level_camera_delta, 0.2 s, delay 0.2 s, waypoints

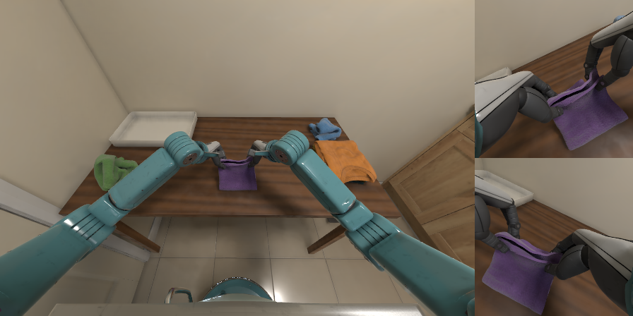R 48 462 379, -36 93 -4, 0 4 100, 1, tips 15 38 124, 22 54 124, 5 55 124. L -53 462 374, 36 93 -4, 0 -4 -100, 3, tips 15 -37 124, 21 -55 125, 5 -55 124. Base. Head 0 49. Camera 1353, 0 75 66, 100 0 0

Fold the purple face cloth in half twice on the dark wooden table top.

R500510520476500500499t502518492i498490496m500496498 L498510514476500500497t503482493i499513495m500505498 B500500500 E501500
